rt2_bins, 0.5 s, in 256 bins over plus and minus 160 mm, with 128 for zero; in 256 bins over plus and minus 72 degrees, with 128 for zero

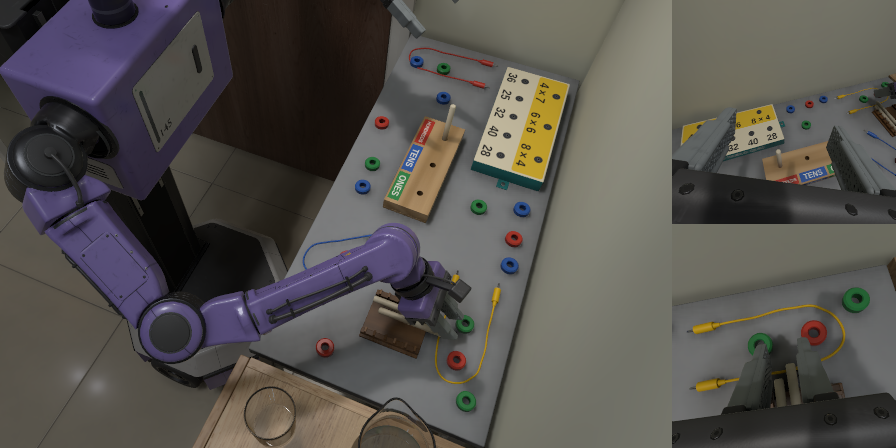R 683 -127 62, 60 0 -80, 0 -100 0, 28. L 482 302 334, 84 -25 -48, -38 -91 -18, 94. Camera 629 -547 974, -19 49 -85, 93 38 1

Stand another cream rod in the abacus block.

0 126 127 102 128 128 128 178 128 128 128 128 128 128 0
